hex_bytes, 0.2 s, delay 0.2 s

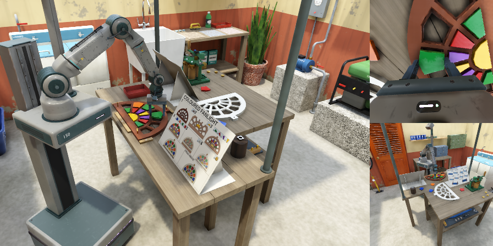R -141 823 1418, 0 100 0, -100 0 -6, 66. Base. Camera 870, 1 53 85, 100 -3 0

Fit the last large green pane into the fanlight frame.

8008068408008008007FC800800800
